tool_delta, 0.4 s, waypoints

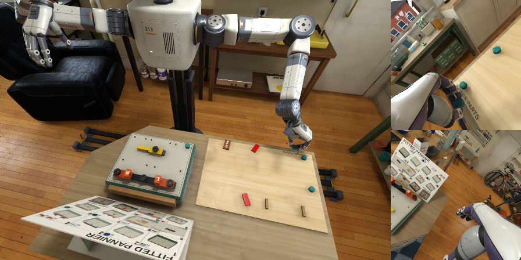R -468 321 591, 0 100 0, -21 0 -98, 96, tips 15 -12 123, 21 106 124, 4 106 125, -13 107 122, -28 104 102. L 460 713 472, 0 100 0, -93 0 37, 15, tips 15 -34 123, 24 -65 125, 6 -63 124, -9 -40 59, -21 -40 54. Base. Camera 772, 0 78 62, 100 1 0

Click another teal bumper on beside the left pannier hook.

R500500500 L501500488500500500485t502486495i498509497m500505498r500499498l500499498 B500500500
